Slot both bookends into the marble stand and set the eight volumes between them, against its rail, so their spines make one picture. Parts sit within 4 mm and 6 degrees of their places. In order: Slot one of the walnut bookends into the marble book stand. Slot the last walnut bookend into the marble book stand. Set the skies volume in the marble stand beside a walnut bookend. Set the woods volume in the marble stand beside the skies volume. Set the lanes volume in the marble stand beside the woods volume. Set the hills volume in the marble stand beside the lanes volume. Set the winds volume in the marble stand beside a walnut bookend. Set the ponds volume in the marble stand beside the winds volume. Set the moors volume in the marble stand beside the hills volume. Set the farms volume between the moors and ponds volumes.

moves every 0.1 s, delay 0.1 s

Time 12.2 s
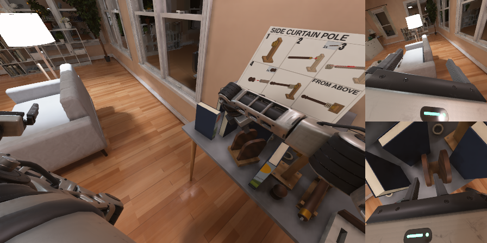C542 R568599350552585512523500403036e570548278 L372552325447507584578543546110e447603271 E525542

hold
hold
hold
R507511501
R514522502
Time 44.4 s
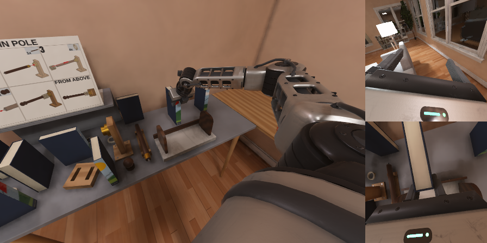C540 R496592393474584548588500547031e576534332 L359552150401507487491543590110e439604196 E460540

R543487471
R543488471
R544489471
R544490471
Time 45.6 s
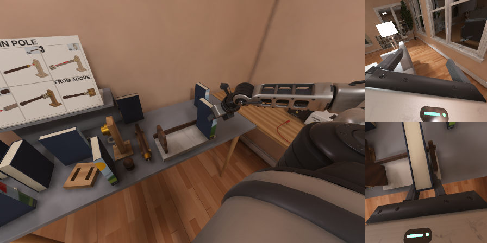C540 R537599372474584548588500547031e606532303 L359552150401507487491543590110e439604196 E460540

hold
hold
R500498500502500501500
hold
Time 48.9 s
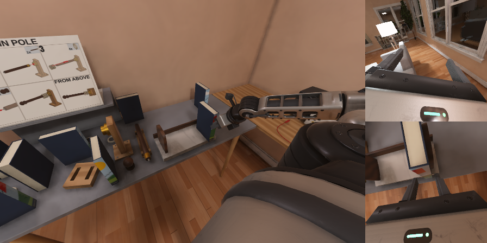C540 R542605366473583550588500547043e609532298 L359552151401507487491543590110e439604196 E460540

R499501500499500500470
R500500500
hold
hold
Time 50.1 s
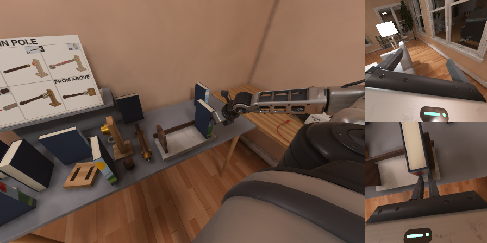C540 R538605373473583549588501547013e605532305 L359552151401507487491543590110e439604196 E460540

R497499508
R498500505
R499500502501500500500
hold
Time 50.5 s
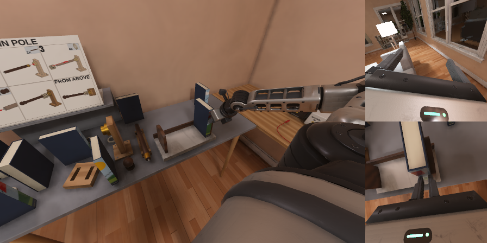C540 R537605375473583549588500547013e604532307 L359552151401507487491543590110e439604196 E460540

hold
R503494494500500500540
R506486487500500500540
R505472489500500500526
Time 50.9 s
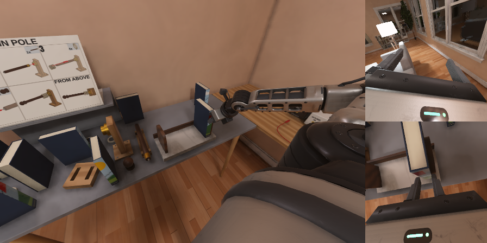C540 R538602372474583549588500547053e606532303 L359552151401507487491543590110e439604196 E460540

R502460495
R500454499
R500455500e503504491
R500462500
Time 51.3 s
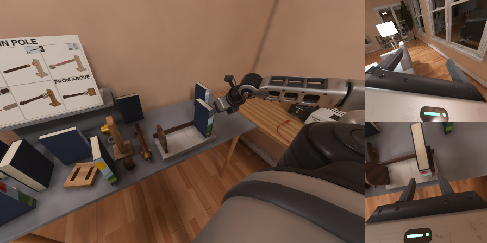C540 R539584371473583549588500547054e609532298 L359552151401507487491543590110e439604196 E460540

R500472500
R500486500
hold
R500500500
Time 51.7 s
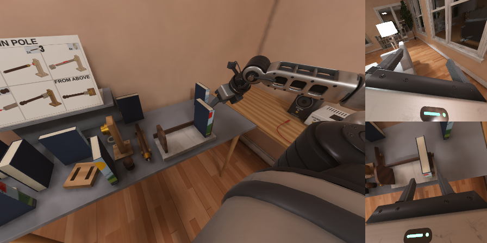C540 R539576371473583549588500547054e609532298 L359552151401507487491543590110e439604196 E460540

hold
R500500500
hold
hold
R500501501
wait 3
B503500504
B512500515
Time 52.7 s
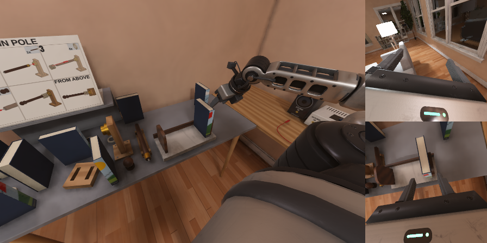C540 R539576371473583549588500547054e608532299 L359552151401507487491543590110e438604196 E460540

R500500500 B525501532
R498501501 L499501501 B538502548
R497501502 B548502559
R497501501 L499500499 B553503566
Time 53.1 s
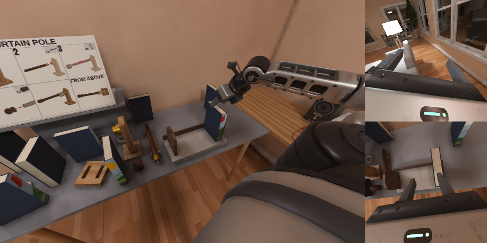C540 R539576371473583549588500547054e605532303 L359552150401507487491543590110e437604196 E460540

B555503569
B553504568
B548503561
B539502550
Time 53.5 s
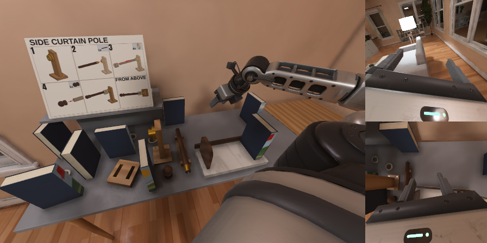C540 R538577371474583549588500547054e606532302 L359552150401507487491543590110e438604195 E460540

L501500499 B527501535
R502499499 L501500500 B513501518
R503498498
L501499500
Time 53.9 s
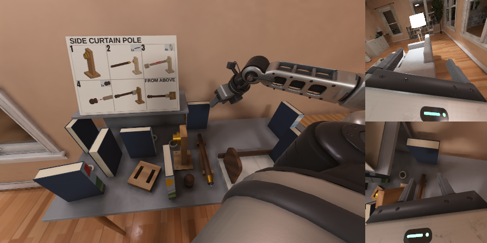C540 R539577371474583549588500547054e609532298 L359552150401507487491543590110e439604195 E460540

hold
hold
hold
hold
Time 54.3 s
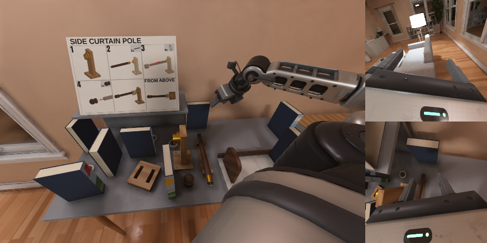C540 R539576371474583549588500547054e609532298 L359552151401507487491543590110e439604196 E460540

R498500499500499500500
R488502494500496500500
R476503487500492500500
R463505481500488500500
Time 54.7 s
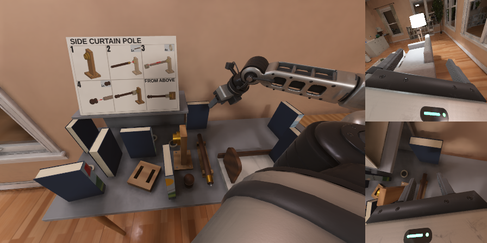C540 R534577368471583547585500552054e608532300 L359552151401507487491543590110e439604196 E460540

R454506476500486500500
R451506474499484499500
R450506474499484499500
R450506474500484500500
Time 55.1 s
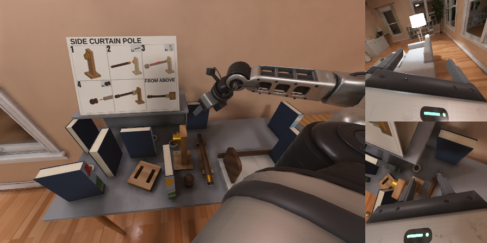C540 R511580356461584538569500572054e602531310 L359552151401507487491543590110e439604196 E460540

R450506474500484501500
R451506474500484500500
R451506473499484500500
R451506473499484500500e465502530
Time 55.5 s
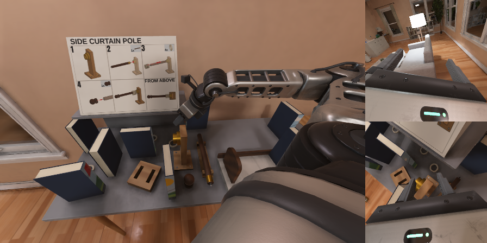C540 R492582346454584529553500585054e590533323 L359552151401507487491543590110e439604196 E460540

R452507473500484500500e461500529
R452506474500484500500
R452506474500484500500
R451506473500483500500
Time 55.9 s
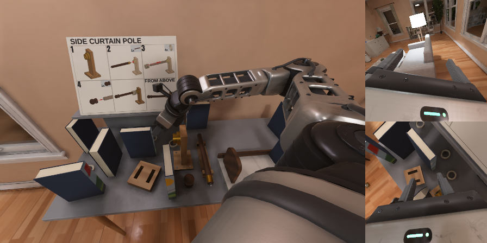C540 R469585333448584516529500596054e572534334 L359552151401507487491543590110e439604196 E460540

R451506473500484500500
R452506473500484500500e449502513
R453506473500484500500e450502509
R453505474500484500500e449503505
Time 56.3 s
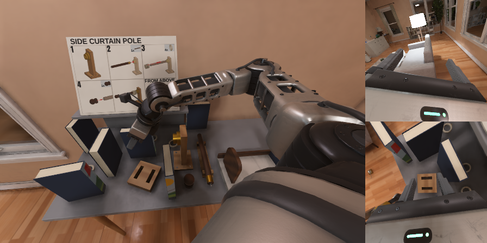C540 R451588323447584505508500600054e550535340 L359552151401507487491543590110e439604196 E460540

R452506474500484500500e448505501
R453506473500484500500e451505498
R455506474500485500500e451505494
R462505479500487500500e461505493
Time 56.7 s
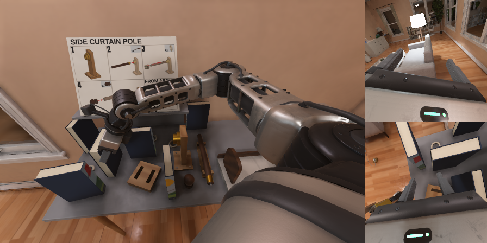C540 R429591310448585491482500598054e528537339 L359552151401507487491543590110e439604196 E460540

R472503484500490500500e471504493
R486501492e485501496
R496500497e496499499
hold
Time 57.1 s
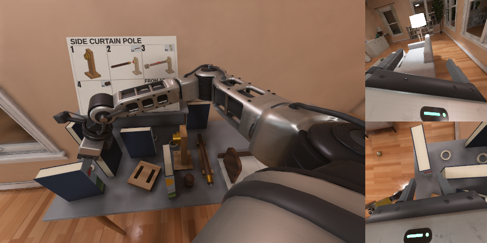C540 R424591307449585487476500597054e520538337 L359552151401507487491543590110e439604196 E460540

R500500501
hold
hold
hold
R495508499499499500500
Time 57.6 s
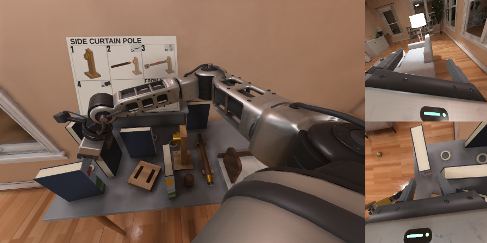C540 R424591307449585487476500597054e520538337 L359552151401507487491543590110e439604196 E460540

R490517498
R486524496
R485526496501500501500
R485526496
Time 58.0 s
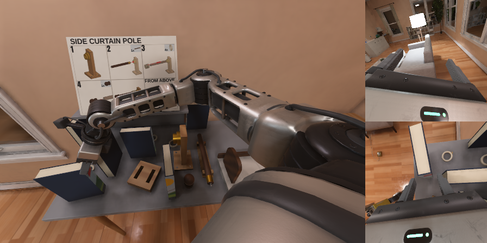C540 R419599306449585486475501597054e515543334 L359552151401507487491543590110e439604196 E460540

R486523497
R488520497
R490517497
R493510499
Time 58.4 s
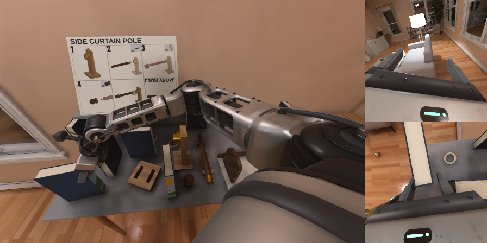C540 R413609304448585487475500597054e509548331 L359552151401507487491543590110e439604196 E460540

hold
R500500500
R501500500500500500460
R500500500500500500460
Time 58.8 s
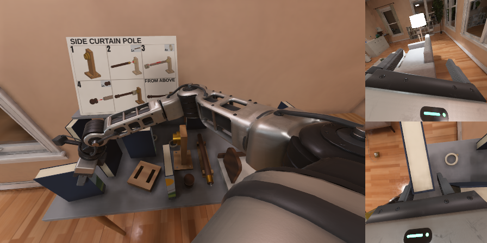C540 R412610304448584487475500597036e509549331 L359552151401507487491543590110e439604196 E460540

R500500500500500500464
hold
hold
hold
R500487501
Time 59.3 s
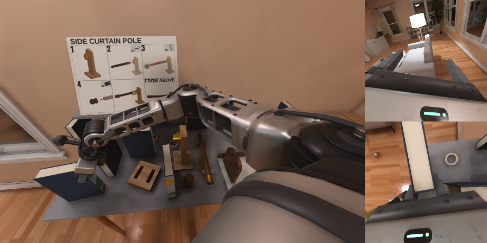C540 R412610304448584487475500597036e509549331 L359552151401507487491543590110e439604196 E460540

R500472501
R498453500
R499444498
R499440499e503470505
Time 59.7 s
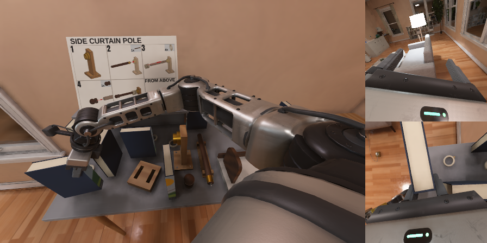C540 R413595304450585487475500597036e509541332 L359552151401507487491543590110e439604196 E460540

R499440500e501470503
R499441500e501471501
R499441500e501472500
R500441500e499473498
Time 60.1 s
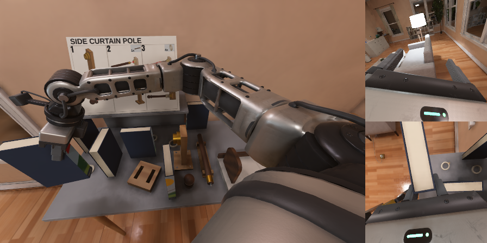C540 R413570304450585487475500597036e509528333 L359552151401507487491543590110e439604196 E460540

R500443500e499474497
R500453500e500479497
R499464500e499484497
R500480500e499491498
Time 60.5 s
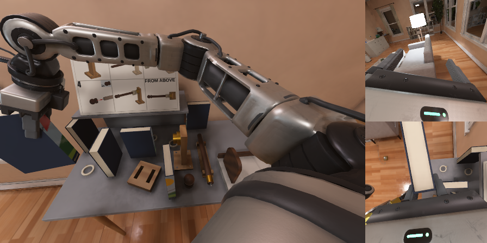C540 R413551304449585487475500597036e508519331 L359552151401507487491543590110e439604196 E460540

Re501497500
hold
hold
B499500499
R500498500499500502500 B499500493
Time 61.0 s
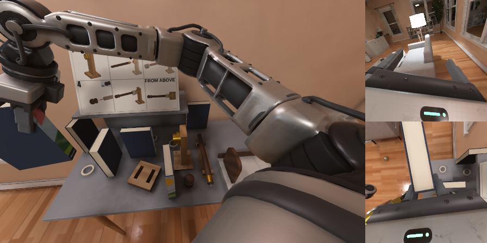C540 R413549304449585487475500597036e508518331 L359552151401507487491543590110e439604196 E460540

B499500483
B498500470
R501498501 L500500501 B497500458
L500500501 B496500447
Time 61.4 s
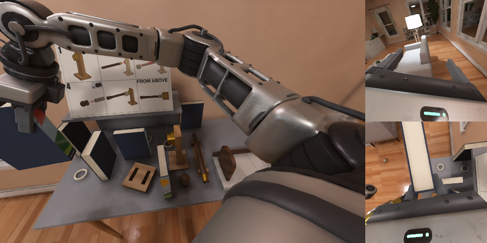C540 R413549305449585486475501597036e509518331 L359552151401507487491543590110e439604196 E460540

B495500438
R501498500 L500499501 B495501431
B494501426
R501498500 B494500423
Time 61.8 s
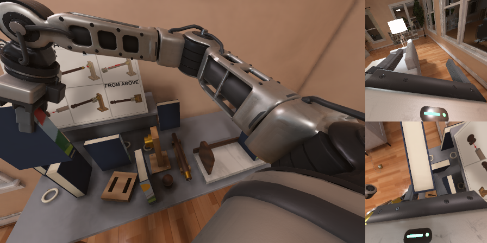C540 R413549305449585486475500597036e509518331 L359552151401507487491543590110e439604196 E460540

L501500500 B494500422
B495500423
B495501426
B495501432
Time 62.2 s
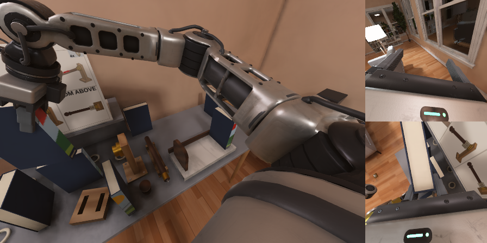C540 R413549305449585486475500597036e509518331 L359552151401507487491543590110e439604196 E460540

B495500440
R500497499 B496500449
L501500499 B497500459
R499498499 B498500471
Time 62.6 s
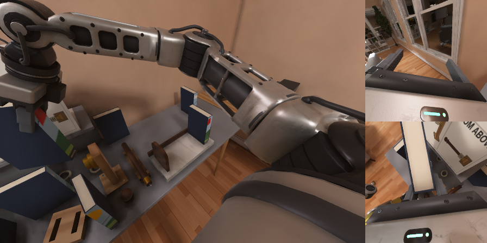C540 R413549305449585486475501597036e509518331 L359552151401507487491543590110e438604196 E460540

L500500498 B499500484
R499498499 L501500498
hold
hold
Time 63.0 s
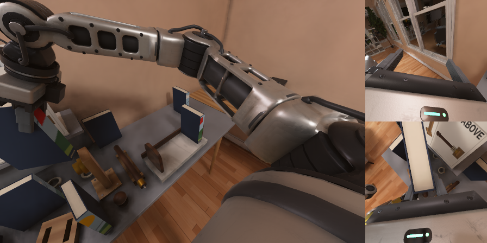C540 R413549304449585486475501597036e509518331 L359552151401507487491543590110e439604196 E460540

hold
hold
R513498505500503501500
R526498511500507501500
R539498517499510501500
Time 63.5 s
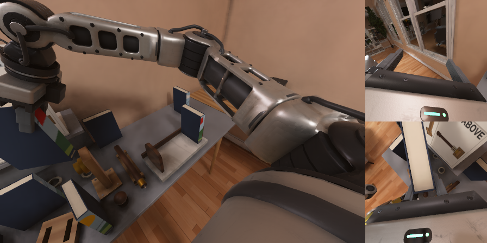C540 R418550307448585489480500598036e514518333 L359552151401507487491543590110e439604196 E460540

R546498520499512501500
R549499521500513501500
R550500521500513501500
R550502521500513501500
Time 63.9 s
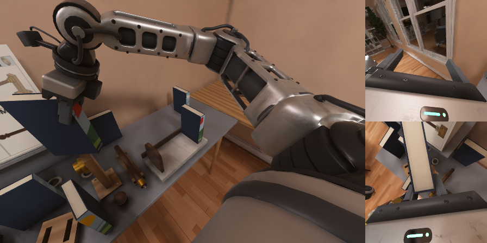C540 R435550314447585497496500600036e534518339 L359552151401507487491543590110e439604196 E460540

R550504522500513501500
R549508522500513501500
R549511521499513501500e552507493
R548514520499513500500
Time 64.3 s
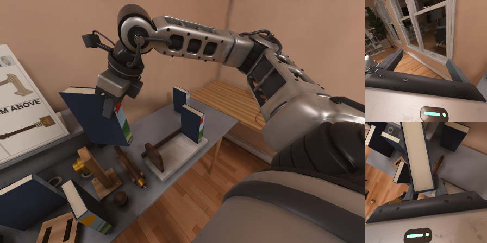C540 R456553324447584508515500599036e556522338 L359552151401507487491543590110e439604196 E460540

R548516521500513500500
R547519521501513501500
R547520520500514501500
R546521519500513501500
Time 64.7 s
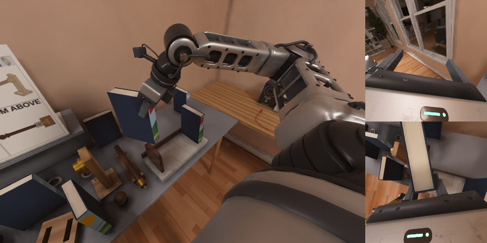C540 R476561333449584518534501594036e577527331 L359552151401507487491543590110e439604196 E460540

R545522519500513500500
R545523518500513500500
R545524518500513501500
R545524519501513501500
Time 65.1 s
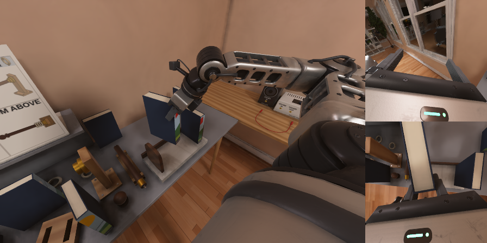C540 R498573342454585528554501584036e594531319 L359552151401507487491543590110e439604196 E460540

R544525518501513500500
R539526517501511500500
R533528516500509500500e516502479
R524529515500507501500e508502488
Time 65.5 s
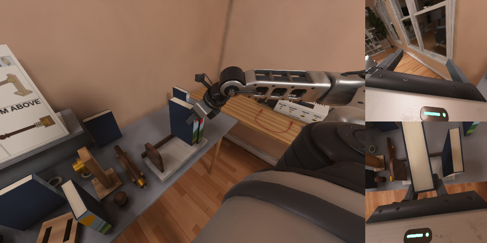C540 R513583349459585535566501575036e604532307 L359552151401507487491543590110e438604196 E460540

R517528512501504501500e503501496
R511526510
R507523507
R503513504500500500500
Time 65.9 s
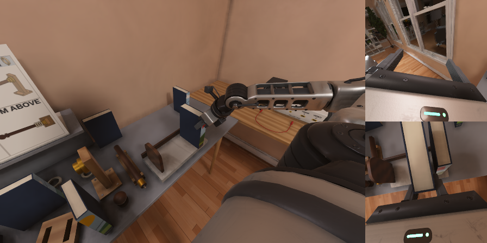C540 R520597355461585537570501572036e604532306 L359552151401507487491543590110e438604196 E460540

hold
hold
hold
hold
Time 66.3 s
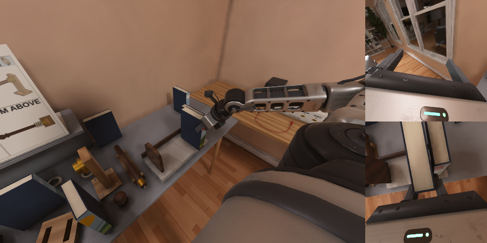C540 R520598355462585536570501572036e604532307 L359552151401507487491543590110e438604196 E460540

R500498499502500501500
hold
R500501501
R499506505502501501500
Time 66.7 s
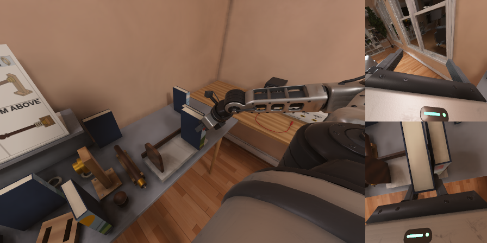C540 R520599355462585537570500572036e604532307 L359552151401507487491543590110e438604196 E460540

R499509506
R500508504502500501500
R501505502
R501503500
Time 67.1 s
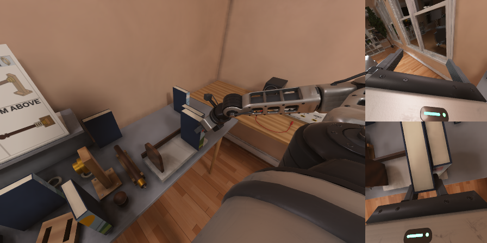C540 R520603357461584538570500571036e603532309 L359552151401507487491543590110e438604196 E460540

hold
hold
hold
R500501500500500500512
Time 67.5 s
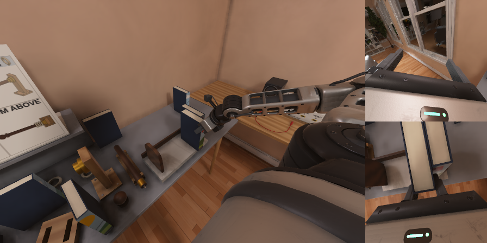C540 R520603357461584539570499571037e603532309 L359552151401507487491543590110e438604196 E460540

hold
R501501500
hold
R504500496
